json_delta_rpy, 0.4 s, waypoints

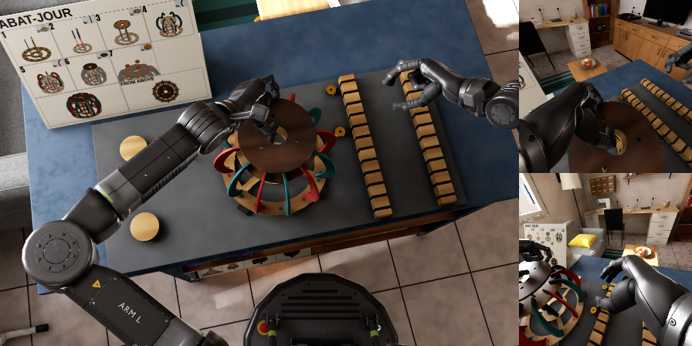R 563 -79 237, -10 69 -71, 96 25 10, 36, tips 14 21 124, 24 72 126, 6 72 125, -10 40 66, -22 39 60. L 529 160 222, -6 -59 -81, -100 7 2, 32, tips 15 -14 111, 16 -79 110, 6 -45 63, -10 -43 56, -22 -42 50. Base. Camera 138 190 1165, 27 1 -96, 0 -100 -1

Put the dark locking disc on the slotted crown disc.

{"right": {"position": {"x": -0.3, "y": 1.1, "z": 0.2}, "rotation": {"roll": -0.1, "pitch": 0.0, "yaw": 0.0}, "thumb": {"thumb_x": 0.1, "thumb_y": -0.2, "thumb_z": 0.0}, "ring": {"ring_x": 0.0, "ring_y": 0.0, "ring_z": -0.1}, "little": {"little_x": 0.2, "little_y": 0.0, "little_z": 0.1}}, "left": {"position": {"x": 0.4, "y": 1.8, "z": -0.8}, "rotation": {"roll": -0.1, "pitch": 0.0, "yaw": 0.0}, "grip": 0.18, "thumb": {"thumb_x": 1.0, "thumb_y": -6.0, "thumb_z": -2.0}, "index": {"index_x": 0.0, "index_y": 5.0, "index_z": 0.0}, "ring": {"ring_x": -0.1, "ring_y": -0.3, "ring_z": -0.2}, "little": {"little_x": 0.8, "little_y": 0.9, "little_z": 0.6}}, "base": {"forward": 0.0, "left": 0.1, "turn_left": 0.0}}
